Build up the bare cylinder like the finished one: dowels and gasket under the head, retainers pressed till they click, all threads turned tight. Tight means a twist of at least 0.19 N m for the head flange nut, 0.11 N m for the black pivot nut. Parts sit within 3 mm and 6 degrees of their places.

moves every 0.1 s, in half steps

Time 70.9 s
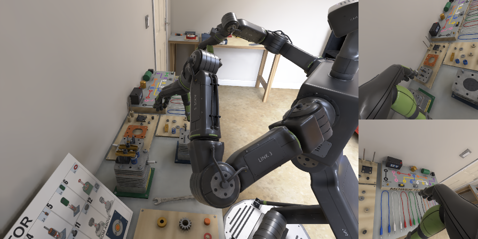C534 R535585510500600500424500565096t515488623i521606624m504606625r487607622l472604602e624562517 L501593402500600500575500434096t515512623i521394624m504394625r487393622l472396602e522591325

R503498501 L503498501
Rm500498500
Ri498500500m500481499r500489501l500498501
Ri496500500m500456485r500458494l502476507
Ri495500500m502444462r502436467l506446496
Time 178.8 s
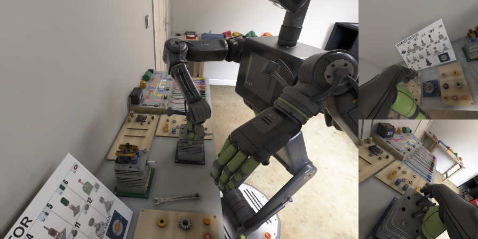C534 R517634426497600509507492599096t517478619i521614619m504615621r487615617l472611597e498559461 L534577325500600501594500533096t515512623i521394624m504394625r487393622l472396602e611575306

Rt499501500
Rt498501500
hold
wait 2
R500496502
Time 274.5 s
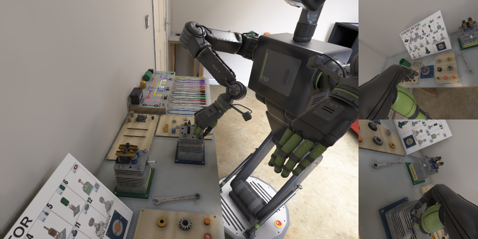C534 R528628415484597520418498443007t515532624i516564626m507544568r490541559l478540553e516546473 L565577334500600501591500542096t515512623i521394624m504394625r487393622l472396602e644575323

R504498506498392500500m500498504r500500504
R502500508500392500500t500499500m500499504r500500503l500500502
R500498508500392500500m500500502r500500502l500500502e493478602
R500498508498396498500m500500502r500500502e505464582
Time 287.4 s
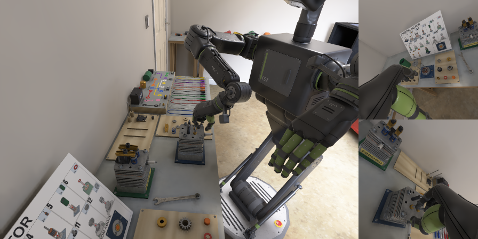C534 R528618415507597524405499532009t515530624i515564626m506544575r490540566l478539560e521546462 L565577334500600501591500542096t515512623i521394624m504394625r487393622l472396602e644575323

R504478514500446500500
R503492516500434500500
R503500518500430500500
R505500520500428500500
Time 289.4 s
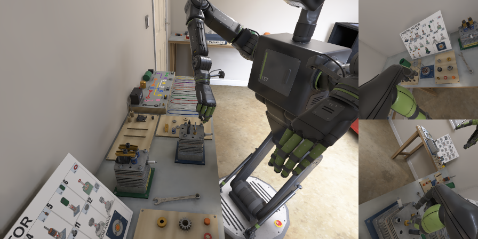C534 R528617429477597488541498409008t515531624i515564626m506544575r490540566l478539560e522523515 L565577334500600501591500542096t515512623i521394624m504394625r487393622l472396602e644575323

R498498504498474502500
R502502512502462500500
R501502520502450500500e470628565
R499500520500442500500e481602539
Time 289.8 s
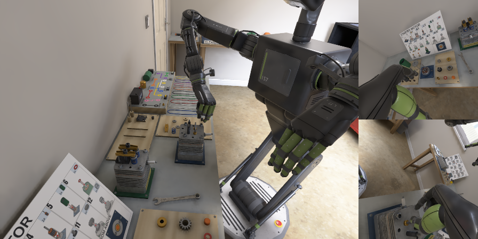C534 R528618431481597482566499425008t515531624i515564626m506544575r490540566l478539560e516541525 L565577335500600501591500542096t515512623i521394624m504394625r487393622l472396602e644575323

R501500518498434500500e486572510
R502498514498428500500e486548488
R500498514500428500500e485532472
R500504514500432502500e485524460
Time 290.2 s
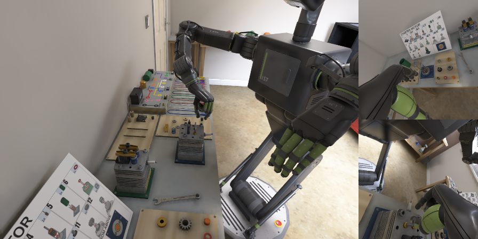C534 R528618434493596475595498468008t515531624i515564626m506544575r490540566l478539560e514552525 L565577334500600501591500542096t515512623i521394624m504394625r487393622l472396602e644575323

R498510514500438502500e487516460
R498518512500454500500
R500530508500476500500
R502528504
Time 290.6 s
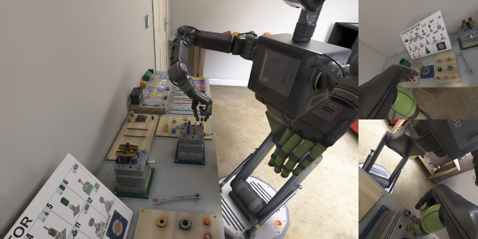C534 R528623436500596473600499495008t515531624i515564626m506544575r490540566l478539560e511557518 L565577334500600501591500542096t515512623i521394624m504394625r487393622l472396602e643576323

R502514502
hold
hold
R500508502500504500500
R500516502502508500500
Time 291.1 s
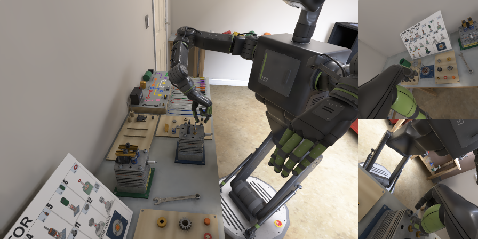C534 R528625435499596473600499494008t515531624i515564626m506544575r490540566l478539560e511558518 L565577334500600501591500542096t515512623i521394624m504394625r487393622l472396602e644576323

R500518504502510500500
R502516502500508502500
hold
R502502502
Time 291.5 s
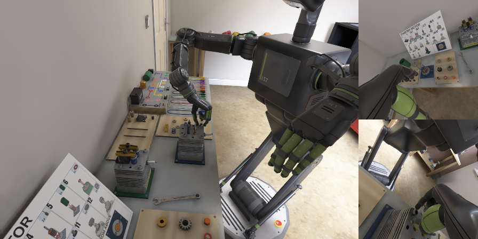C534 R528628435497597474599500488008t515531624i515564626m506544575r490540566l478539560e511559518 L565577334500600501591500542096t515512623i521394624m504394625r487393622l472396602e644576323

hold
hold
Rt500504500i501494500
hold
Rt500504500
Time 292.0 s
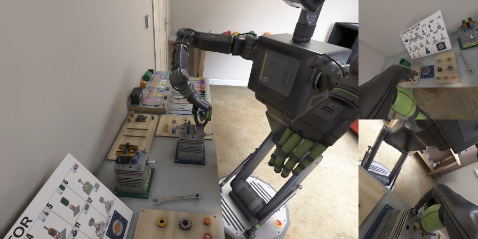C534 R528628435498597474599499488004t515534624i516560626m506544575r490540566l478539560e511560518 L565577334500600501591500542096t515512623i521394624m504394625r487393622l472396602e643576323

Rt500501499i500496498m500500499
Rt501505498i501492497m500500498r500500498l501501498
Rt500506498i501492497m500500497r500500497
R500498504500506500500t501508498i502490497m500500497l501500497
R500498504500528500500t501509498i502489497m500500497r500500497l500500498e507488524
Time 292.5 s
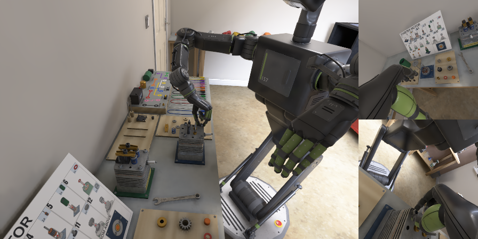C534 R528628435497597475599499484002t515535624i516559625m506544571r490540563l479539557e511560519 L565577334500600501591500542096t515512623i521394624m504394625r487393622l472396602e643576323

R502498504500552500500t501510497i502488496m500500497r500500497l500500498 Le504498500
R504498504498574500500t501510497i502487496m500500497r500500497l500500498
R504500504498586502500t502511496i502486495m500500497r500500497l501501498
R504500502498572500500m500500497l501501498
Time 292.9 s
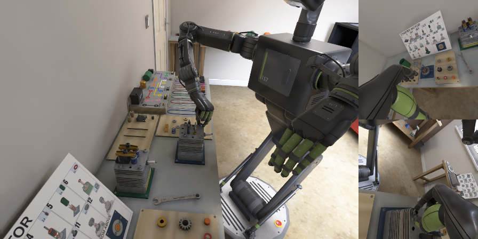C534 R529628436483596479577500436001t514536623i516559625m507544568r490540560l479540554e514554528 L565577335500600501591500542096t515512623i521394624m504394625r487393622l472396602e644575323

R502498502498548498500m500500497r500501497l500501498
R502498502500534500500e506456494
R502498502500532500500i502487495m500500497l500500498e505438478
R502498504500532500500r499501498l500501498
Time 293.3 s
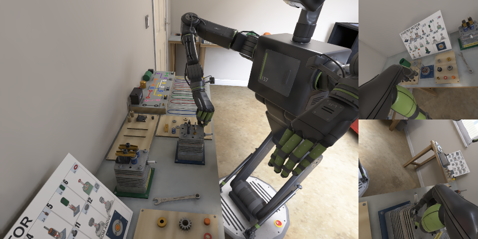C534 R529628435479597484556498417001t515536623i516559625m507544564r490541558l479541552e516545527 L565577334500600501591500542096t515512623i521394624m504394625r487393622l472396602e644575323

R502498504500530500500e503460484
R504500504500530500500e498510510
R506500504500542500500m500501499r500502499e495570536
R504500502500554500500e495606538
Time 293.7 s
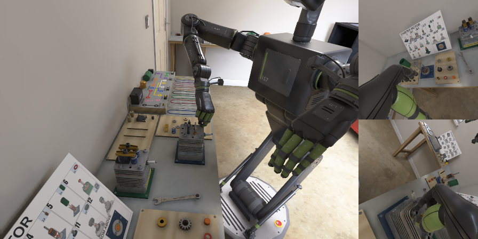C534 R529628435476597490532498405001t514535623i516558625m507545563r490542556l478542551e516546528 L565577334500600501591500542096t515512623i521394624m504394625r487393622l472396602e644575323

R502500502500562500500e495608522
R502500502502574502500e490598492 Le500500500
R502500502502590502500
R500498500500592502500
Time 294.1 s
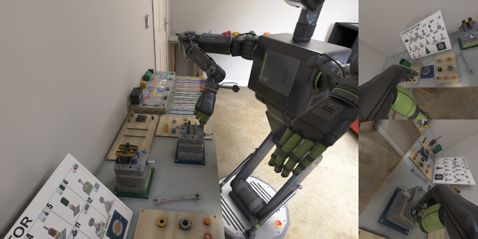C534 R529628435475597505474499403001t514536623i516559625m507545563r490543556l478542551e513566527 L565577334500600501591500542096t515512623i521394624m504394625r487393622l472396602e644575323

R500498500498580502500
R502498502500556502500
R502498504500526502500t504511497
hold
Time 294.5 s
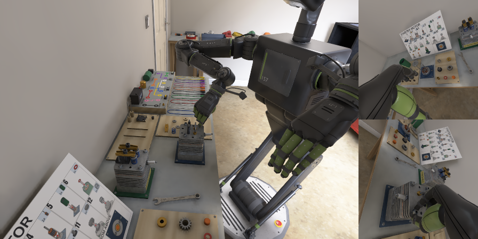C534 R529628435477597512444497417002t515536623i516559625m507545563r490543556l478542551e511572514 L565577334500600501591500542096t515512623i521394624m504394625r487393622l472396602e644575323

R502498506502502500500
hold
hold
R502498504500494500500t501505498i501493498
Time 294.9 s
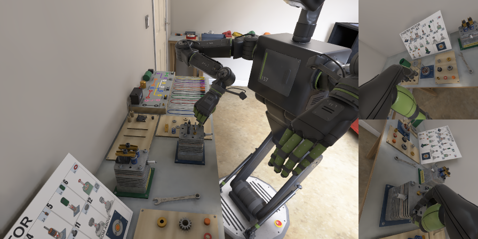C534 R529628435477597513444498417001t516536624i516559625m507545563r490543556l478542551e511572513 L565577334500600501591500542096t515512623i521394624m504394625r487393622l472396602e644575323

R502498504500486500500t499500500i500501500
R502498504500466500500t500498500i500502500e507482538
R502498506502444498500t500498500i500502500
R502500508502426498500t500498500
